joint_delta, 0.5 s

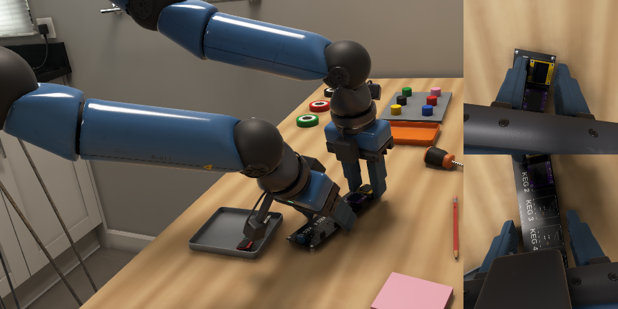R joints -24 31 41 35 -45 -57, 613 123 19, 29 57 -77, 89 -46 0, 62. L joints -5 43 32 -12 -70 -109, 667 210 28, 9 19 -98, 89 -45 0, 35. Torso joints 796. Camera 734 -580 433, -33 86 -38, 94 30 -14

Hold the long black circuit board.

R500500502500499501462 L500500502500499500500
